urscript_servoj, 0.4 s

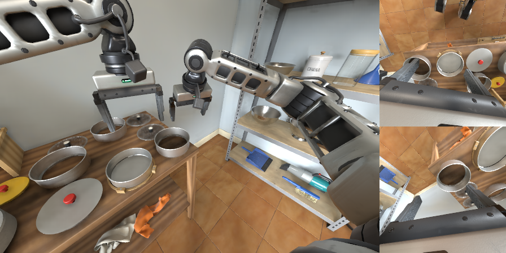R joints 91 45 -72 102 77 -98 56, 506 -201 224, 34 -1 -94, 4 100 0, 110. L joints 110 6 -84 75 -72 102 -108, 434 -27 280, 0 0 -100, 0 100 0, 110. Torso joints 361. Base. Camera 120 -36 453, 76 -34 -56, -40 -91 0
servoj([1.5927, 0.7843, -1.2523, 1.7811, 1.3516, -1.7085, 0.9859]) # right
rq_move(0) # right
servoj([1.9248, 0.1023, -1.4689, 1.3054, -1.2609, 1.7884, -1.8853]) # left
rq_move(0) # left
set_torso([0.361])
set_base([0.000, 0.000, 0.0000])

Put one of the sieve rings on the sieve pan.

servoj([1.5937, 0.7867, -1.2509, 1.7865, 1.3532, -1.7102, 0.9887]) # right
servoj([1.9264, 0.1034, -1.4676, 1.3108, -1.2593, 1.7887, -1.8808]) # left
set_base([0.102, 0.000, -0.0012])
